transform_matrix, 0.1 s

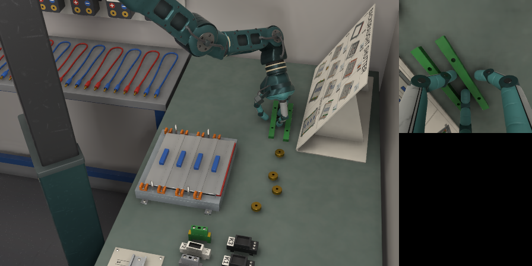R 528 -3 15, 0 0 -100, 11 99 0, 37, tips 0 -27 152, 24 14 152, -23 13 152. Base. Camera -168 -1022 1022, 30 69 -66, 90 -43 -4
matrix: -0.994 0.112 0.004 0.528 0.112 0.994 0.001 -0.003 -0.004 0.001 -1.000 0.015; gripper: 0.037; thumb: 0.000 -0.027 0.152; index: 0.024 0.014 0.152; middle: -0.023 0.013 0.152
base: 0.000 0.000 0.000

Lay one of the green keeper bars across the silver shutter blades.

matrix: -0.994 0.113 0.006 0.528 0.113 0.994 0.001 -0.003 -0.005 0.002 -1.000 0.012; gripper: 0.038; middle: -0.023 0.014 0.153
base: 0.000 0.000 0.001
